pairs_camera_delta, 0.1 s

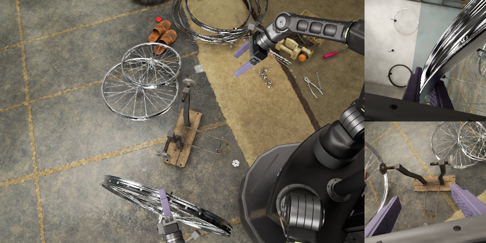R 225 -235 1248, -53 41 75, 9 -85 52, 92. L -73 260 1113, -28 -90 35, -2 37 93, 15. Camera 1783, -6 -40 -92

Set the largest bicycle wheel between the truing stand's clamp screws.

R: position x=+0 y=+0 z=+0 | L: position x=-5 y=-13 z=-19 rotation rx=+0.1 ry=-0.2 rz=+0.4 grip=-15
